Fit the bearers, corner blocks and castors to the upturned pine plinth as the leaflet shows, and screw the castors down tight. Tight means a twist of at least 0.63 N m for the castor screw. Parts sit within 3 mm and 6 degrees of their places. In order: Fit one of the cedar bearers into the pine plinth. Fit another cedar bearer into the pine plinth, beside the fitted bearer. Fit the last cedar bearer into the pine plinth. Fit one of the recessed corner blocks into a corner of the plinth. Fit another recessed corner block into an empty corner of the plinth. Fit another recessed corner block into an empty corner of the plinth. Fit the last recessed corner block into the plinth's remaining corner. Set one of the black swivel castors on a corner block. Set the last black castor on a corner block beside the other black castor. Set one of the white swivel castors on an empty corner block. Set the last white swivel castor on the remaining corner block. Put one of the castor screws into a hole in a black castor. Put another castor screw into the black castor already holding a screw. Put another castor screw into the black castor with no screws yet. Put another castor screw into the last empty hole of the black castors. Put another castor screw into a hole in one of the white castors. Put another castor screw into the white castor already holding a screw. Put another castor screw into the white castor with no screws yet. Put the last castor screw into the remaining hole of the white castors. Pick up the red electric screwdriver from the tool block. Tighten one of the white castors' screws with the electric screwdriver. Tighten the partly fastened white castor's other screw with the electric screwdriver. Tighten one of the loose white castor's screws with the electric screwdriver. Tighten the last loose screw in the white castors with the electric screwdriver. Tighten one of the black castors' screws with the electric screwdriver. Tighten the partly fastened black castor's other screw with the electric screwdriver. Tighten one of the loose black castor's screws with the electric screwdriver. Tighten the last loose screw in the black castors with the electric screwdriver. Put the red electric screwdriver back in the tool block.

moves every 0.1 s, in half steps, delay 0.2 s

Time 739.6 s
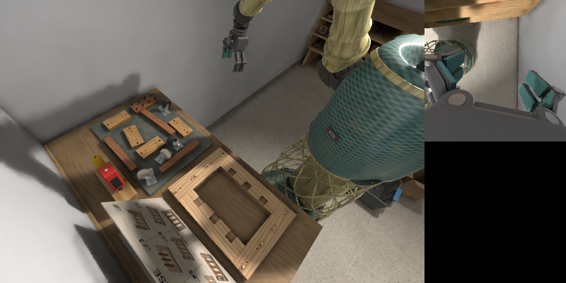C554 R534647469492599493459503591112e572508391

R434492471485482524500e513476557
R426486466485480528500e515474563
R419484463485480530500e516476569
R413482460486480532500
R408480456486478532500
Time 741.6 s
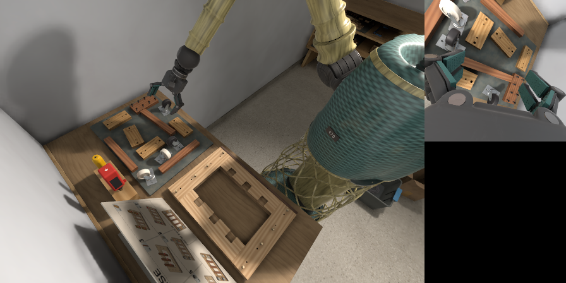C554 R457662405450584477421467552112e553518451

R463494458510512501500e462556553
R470494467507516495500e465556548
R479494478507518491500e467556546
R487494489505516489500e471554546
R492494497504516485500e475554543
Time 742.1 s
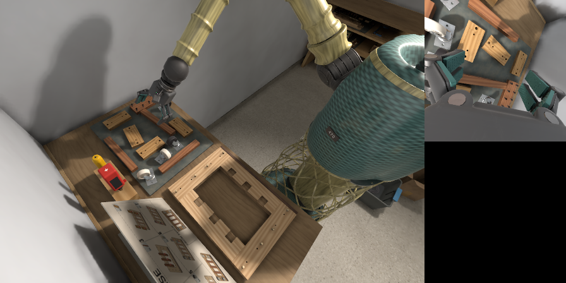C554 R448661395451587492427464558112e543533465

R500492502504516481500e477554541
R506490503504514479500e480552540
R509488507503512477500e484548538
R513488509501510476500e486548536
R515484510499510478500e490544535
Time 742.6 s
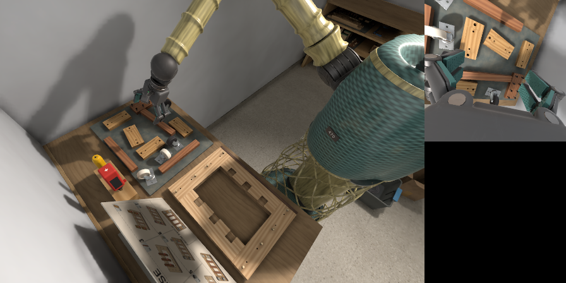C554 R448658396466594501430474566112e538547476

R516484512499508478500e491540531
R517484512499506478500e493536527
R517482512500504480500e495532527
R517482512498502482500e497528523
R514482513498502484500e498524520
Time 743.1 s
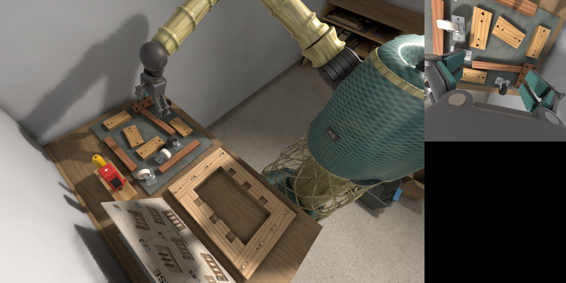C554 R453654399486599502430489571112e536557484

R513486511498502484500e498522516
R511488509499502488500e497518512
R509490505499500490500e499514510
R506492503e499510506
R504496502500500496500
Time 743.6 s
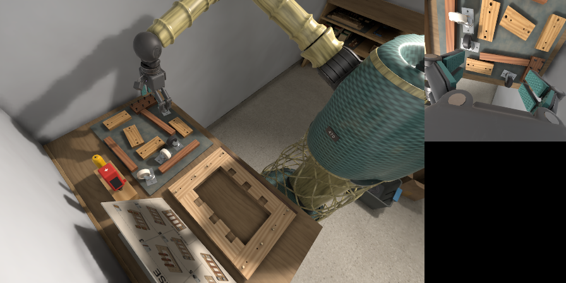C554 R456650402498600500430499572112e535563489

hold
R502500500
hold
hold
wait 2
R506502495
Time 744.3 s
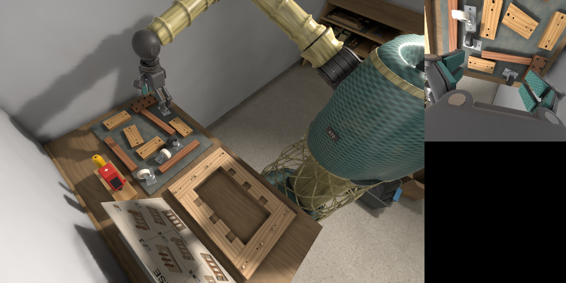C554 R456650403500600500430500572112e535563489

R513506488500500500490
R524514479
R535524470500498500475
R550536458e493502491
R562544447500498500479e490502485
R569550438e487502477
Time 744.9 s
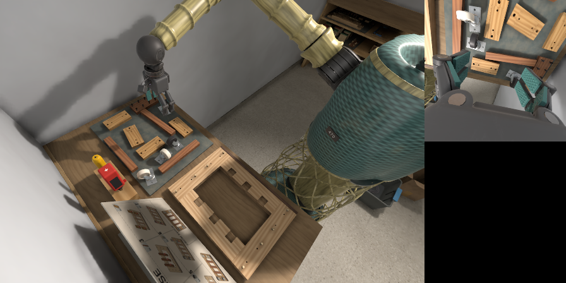C554 R462654398500600500430500571088e535563488

R575552435500498500481e485500472
R570548440e485500472
R561544449498498498489
R549540456
R540536465500498500496
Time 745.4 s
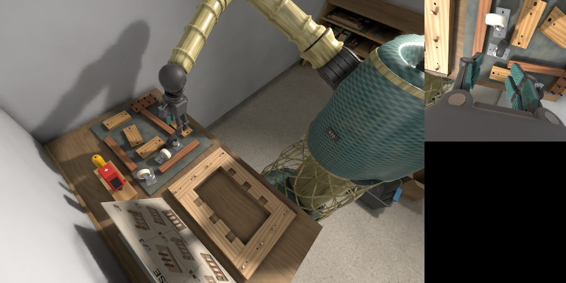C554 R480667382500600501429499570054e531563480

R529532475
R518528482e489512489
R509522491
R504518500
R502512500
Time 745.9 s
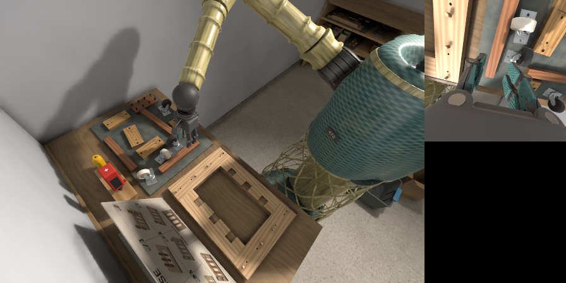C554 R489676375500600501428499569046e527564475

R502508498
R500506498
hold
hold
hold
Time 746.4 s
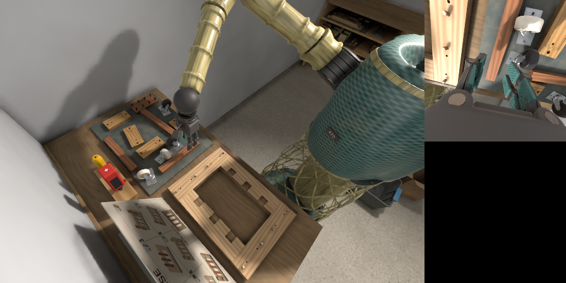C554 R489679375500600500428500569046e527565474

hold
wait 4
R502508500
R500520500
R500538500
R498550500e485528492
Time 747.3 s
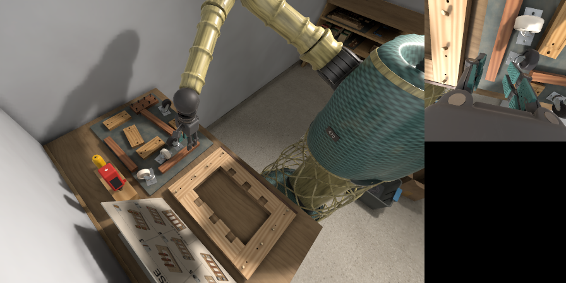C554 R489680375500600500428500569046e526566474

R498552500
R500548500
R500536500
R500522498
R500508498
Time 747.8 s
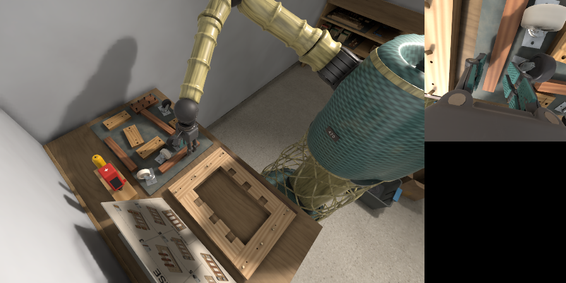C554 R489693375500600501428500569046e523572471

R502502500
hold
R500500500498500500460
R500498498500500500460
R500498500500500500460
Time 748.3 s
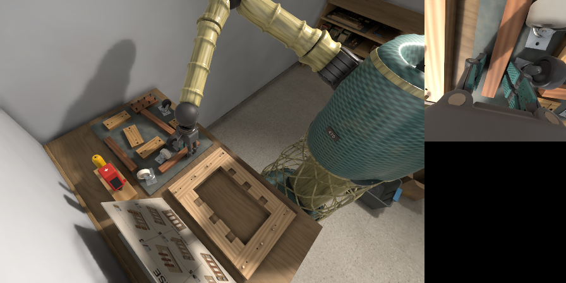C554 R489695375500600500428500569046e523572470

R502500498500500500470
R502500500
hold
hold
hold
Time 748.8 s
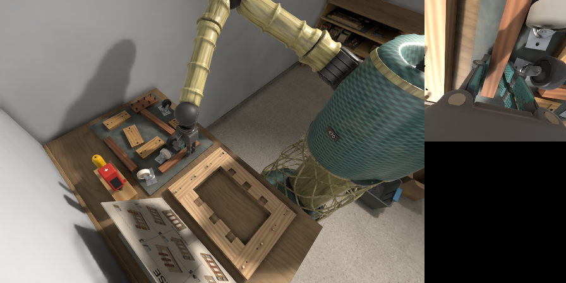C554 R489695375500600500428500569030e523572470

R505492493
R511486489
R516480484
R520472482e504488498
R518454482e508482503
R518440484e513472505
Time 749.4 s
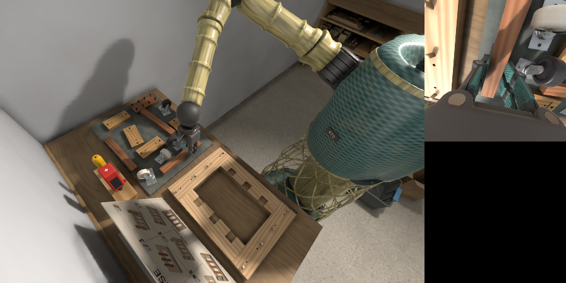C554 R492691372500600500428500569030e523570469

R535448470e509468489
R557468451500502500500e500474468
R575484433e496472448
R582486428500502498500e495472438
R583488430500502498500e493476436
